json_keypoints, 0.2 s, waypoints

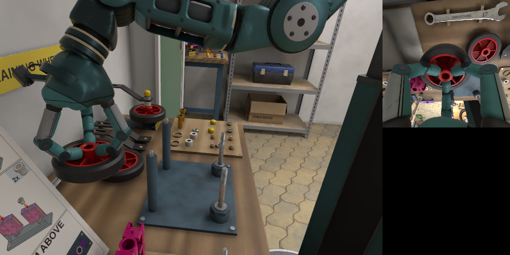R 582 -159 109, 0 0 -100, -94 -35 0, 23, tips 0 -21 135, 16 9 136, -17 10 135. Base. Camera 615 217 329, -46 -78 -43, -87 49 4
{"arm": {"points": [581.2, -159.2, 228.6, 601.5, -151.8, 108.6, 561.6, -166.7, 108.5], "thumb": [0.0, -20.9, 135.4], "index": [16.1, 9.3, 135.7], "middle": [-16.7, 9.7, 135.3]}, "base": [0.0, 0.0, 0.000]}

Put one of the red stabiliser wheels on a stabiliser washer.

{"arm": {"points": [559.1, -144.3, 267.5, 571.9, -139.4, 147.5, 546.0, -149.0, 147.5], "thumb": [0.0, -15.3, 132.6], "index": [7.2, 4.4, 129.7], "middle": [-7.7, 4.7, 130.2]}, "base": [0.2, 0.0, 0.000]}
